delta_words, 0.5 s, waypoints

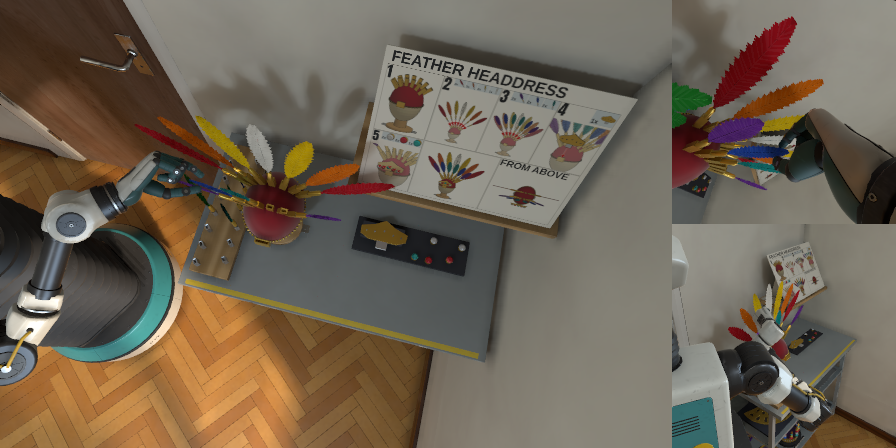R -263 779 317, 88 47 -1, 19 -32 93, 6, tips 15 31 124, 16 60 125, 7 44 65, -10 42 58, -22 41 52. Base. Camera 1171, 1 96 28, 100 -1 0

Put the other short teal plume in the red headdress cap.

R left 25 up 11 near 1 tipaway 0 open 4t500498500i499505500m499499507r500499507l500499506 B500500500
